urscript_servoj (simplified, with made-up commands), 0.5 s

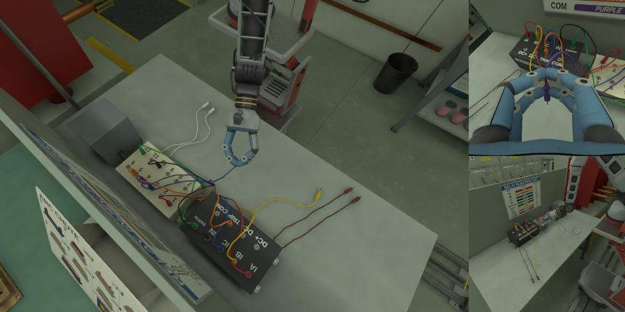R joints -37 44 134 5 -51 98, 624 328 220, 68 41 -60, 44 -89 -11, 0, tips 19 -6 143, 18 3 142, -18 10 144, -18 -11 145. Torso joints 591. Base. Camera 862 500 830, -36 -28 -89, -64 77 1
servoj([-0.6376, 0.7766, 2.3361, 0.0926, -0.8927, 1.7083])
rq_move(255)
set_thumb([0.019, -0.006, 0.143])
set_index([0.018, 0.003, 0.142])
set_middle([-0.018, 0.010, 0.144])
set_ring([-0.018, -0.011, 0.145])
set_torso([0.591])
set_base([0.000, 0.000, 0.0000])

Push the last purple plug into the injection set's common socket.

servoj([-0.7302, 0.9681, 2.1791, 0.4198, -1.2527, 1.5384])
set_thumb([0.018, 0.019, 0.126])
set_index([0.018, -0.032, 0.114])
set_middle([-0.018, -0.032, 0.113])
set_ring([-0.018, 0.032, 0.113])
